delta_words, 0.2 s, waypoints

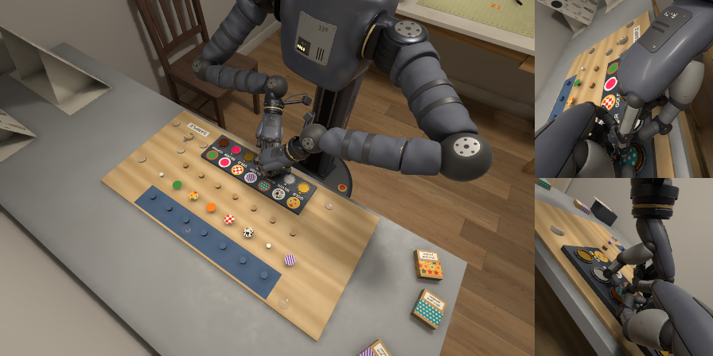R 21 742 564, -6 94 -34, -14 -34 -93, 0, tips 33 78 94, 29 110 121, 5 41 64, -10 37 58, -22 37 55. L 21 734 500, 1 100 0, 99 -1 -17, 22, tips 16 -20 108, 17 -71 108, 6 -43 72, -10 -41 64, -22 -39 58. Base. Camera 1582, 0 84 54, 100 -1 0

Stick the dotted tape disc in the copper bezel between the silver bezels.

R down 4 tipaway 0t500500500i500500500m500500501r500500501l501500501 L right 1 cw 1 open 1t500501499i500500500m500500501r500500500l500500500 B500500500
